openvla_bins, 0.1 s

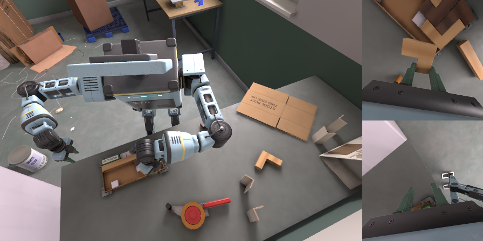R -580 197 916, 6 56 83, -3 -83 56, 44. L -123 232 816, 7 56 83, 62 -67 41, 34. Base. Camera 1731, -6 -56 -82

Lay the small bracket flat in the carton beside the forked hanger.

128 128 128 128 128 128 103 108 130 135 128 140 143 0 128 128 128
